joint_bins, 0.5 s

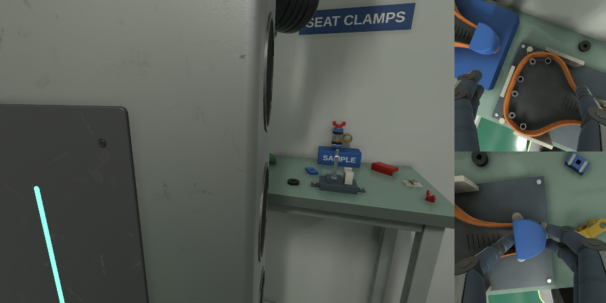R joints -48 17 59 15 -35 127, 486 186 81, 35 -6 -93, -11 -99 2, 42, tips 0 -31 145, 12 30 147, -12 27 147. L joints 31 2 90 43 -86 60, 519 384 145, 39 12 -91, 20 -98 -5, 126, tips 0 75 145, 12 -74 147, -12 -74 147. Torso joints 813. Base. Camera -285 -133 285, 94 21 -28, 22 -98 0

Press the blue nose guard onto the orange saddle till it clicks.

128 128 127 128 129 127 79 128 128 127 128 129 128 128 130 128 128 128 128 128 128 128 255 128 128 128 128 128 128 128 128 128 128 128 128 128
